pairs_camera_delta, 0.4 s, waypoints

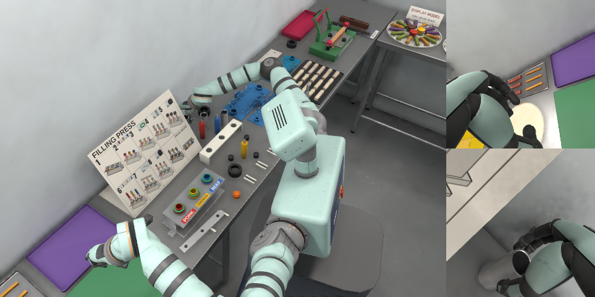R -167 -131 1617, 0 67 74, -81 -43 39, 41, tips 13 13 105, 20 66 105, 5 67 105. L -275 284 882, 0 67 75, 99 8 -7, 21, tips 14 -16 90, 14 -62 92, 5 -37 63. Base. Camera 1181, 0 -67 -75

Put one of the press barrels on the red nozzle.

R: position x=+0 y=+0 z=+0 grip=-12 thumb thumb_x=+0 thumb_y=+6 thumb_z=+0 index index_x=+0 index_y=-6 index_z=+0 middle middle_x=+0 middle_y=-7 middle_z=+0 | L: position x=+0 y=+0 z=+0 rotation rx=-0.1 ry=+0.0 rz=+0.0 grip=-1 thumb thumb_x=+0 thumb_y=+0 thumb_z=+1 middle middle_x=+0 middle_y=+0 middle_z=+0 | base forward=+0 left=+0 turn_left=+0.0
